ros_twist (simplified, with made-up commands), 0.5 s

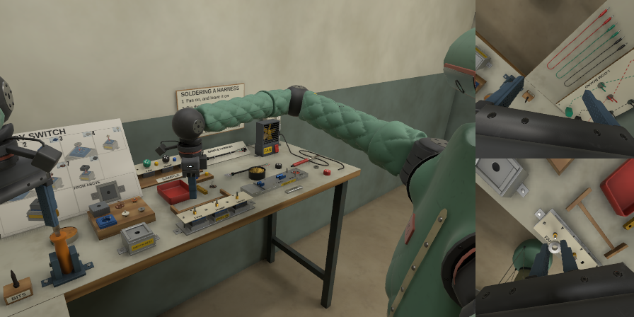R 705 -155 113, 0 0 -100, 43 -90 -1, 22. L 754 313 262, 0 0 -100, 0 100 0, 110. Base. Camera 324 563 535, 30 -88 -37, -95 -31 -1

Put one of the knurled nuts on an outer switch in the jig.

right_twist: {linear: {x: -0.001, y: -0.002, z: -0.028}, angular: {x: 0.00, y: 0.00, z: 0.00}}
right_gripper: {position: 0.000}
left_twist: {linear: {x: 0.000, y: 0.001, z: 0.000}, angular: {x: 0.00, y: 0.00, z: 0.00}}
left_gripper: {position: 0.110}
cmd_vel: {linear: {x: 0.000, y: 0.000}, angular: {z: 0.000}}
